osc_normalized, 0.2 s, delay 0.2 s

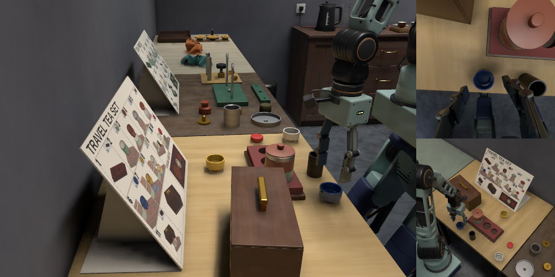R 307 134 95, 1 -1 -100, 31 -95 1, 72. Base. Camera 659 846 518, -7 -90 -43, -100 8 0

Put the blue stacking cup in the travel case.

[-0.004, 0.001, -0.029, 0.000, 0.000, 0.000, -0.05, 0.000, 0.000, 0.000]
